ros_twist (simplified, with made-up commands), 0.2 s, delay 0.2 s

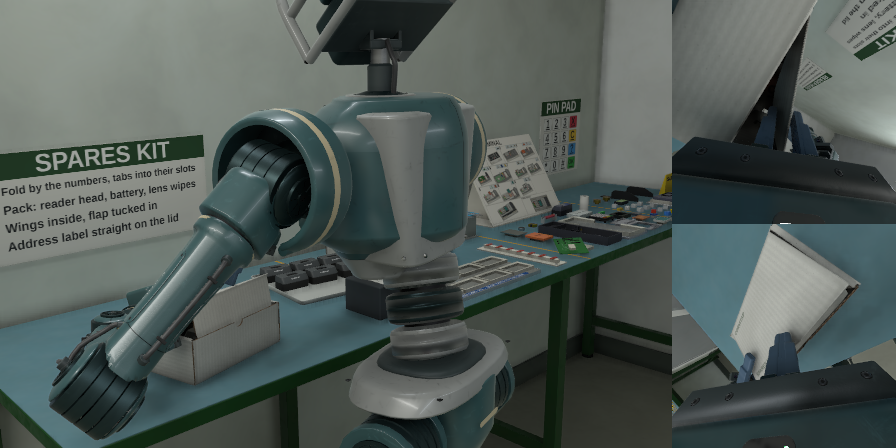R 378 -37 956, 37 14 -92, -63 -69 -36, 0. L 405 58 920, 27 -95 -13, 35 -3 94, 21. Base. Camera -517 907 1346, 56 -80 -22, -82 -57 -2

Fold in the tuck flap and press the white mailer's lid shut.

right_twist: {linear: {x: 0.000, y: 0.000, z: 0.000}, angular: {x: 0.00, y: 0.00, z: 0.00}}
right_gripper: {position: 0.000}
left_twist: {linear: {x: -0.041, y: 0.148, z: 0.022}, angular: {x: 0.01, y: 0.01, z: -0.03}}
left_gripper: {position: 0.034}
cmd_vel: {linear: {x: 0.000, y: 0.000}, angular: {z: 0.00}}
